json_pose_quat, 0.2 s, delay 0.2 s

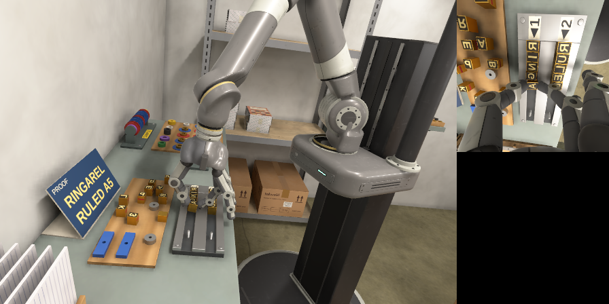R 514 43 49, 9 -3 -100, -93 35 -10, 16, tips 0 -22 175, 30 102 174, 0 18 178, -30 96 176. Base. Camera 726 636 463, -40 -83 -39, -91 38 13
{"arm": {"position": [0.514, 0.043, 0.049], "rotation": [0.029, -0.568, 0.822, -0.039], "gripper": 0.016, "thumb": [0.000, -0.022, 0.175], "index": [0.030, 0.102, 0.174], "middle": [0.000, 0.018, 0.178], "ring": [-0.030, 0.096, 0.176]}, "base": [0.000, 0.000, 0.000]}

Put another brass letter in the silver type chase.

{"arm": {"position": [0.514, 0.042, 0.047], "rotation": [0.029, -0.564, 0.824, -0.039], "gripper": 0.002, "thumb": [0.000, -0.011, 0.171], "index": [0.030, 0.101, 0.174], "middle": [0.000, 0.001, 0.171]}}
